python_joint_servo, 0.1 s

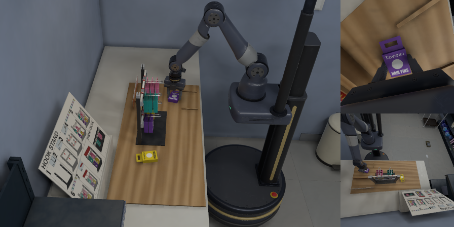R joints 4 48 97 -1 36 -79, 478 -34 22, -1 -1 -100, -97 25 0, 55. Torso joints 554. Base. Camera 498 1584 1277, 0 -76 -65, -100 -3 3
arm.servo_j([0.078, 0.832, 1.690, -0.013, 0.625, -1.386])
arm.gripper.move(0.055)
torso.move(0.554)
base.move(0.000, 0.000, 0.000)

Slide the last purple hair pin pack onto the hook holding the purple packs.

arm.servo_j([0.076, 0.804, 1.692, -0.013, 0.651, -1.384])
arm.gripper.move(0.053)
